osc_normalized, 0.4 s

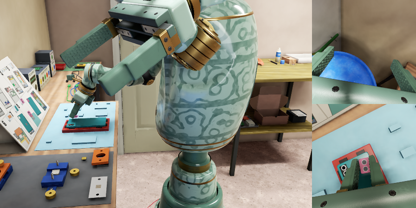R 507 -142 54, 50 -4 -87, -7 -100 0, 20. L 203 610 451, 70 52 -50, 61 -79 2, 110. Base. Camera 113 918 531, 4 -93 -37, -100 -4 1

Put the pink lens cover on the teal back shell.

[0.007, 0.260, -0.030, 0.001, -0.005, 0.314, 0.74, 0.000, 0.000, 0.000, 0.000, 0.000, 0.000, -1.00, 0.000, 0.000, 0.000]
